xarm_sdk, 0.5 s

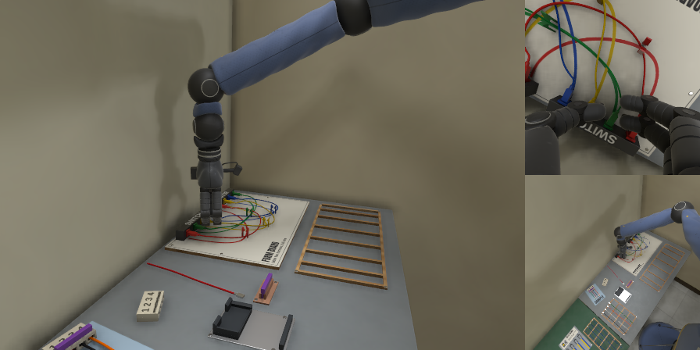R 758 -590 50, 0 -10 -99, -25 96 -10, 18, tips 0 -20 158, 15 19 160, -15 21 160. Base. Camera 538 331 446, 9 -96 -27, -99 -10 4
arm.set_servo_cartesian([758.0, -589.6, 50.0, -174.3, -1.7, -165.8])
arm.set_gripper_position(99)
arm.move_thumb(0.0, -20.4, 158.2)
arm.move_index(15.2, 18.8, 159.9)
arm.move_middle(-15.2, 21.0, 160.4)
base.move(0.0, 0.0, 0.0)

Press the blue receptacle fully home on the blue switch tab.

arm.set_servo_cartesian([742.2, -667.6, 37.5, -179.5, 0.6, -165.8])
arm.set_gripper_position(91)
arm.move_thumb(0.0, -20.3, 158.3)
arm.move_index(15.2, 19.3, 159.5)
arm.move_middle(-15.2, 19.3, 160.0)
base.move(0.1, 0.1, 0.1)
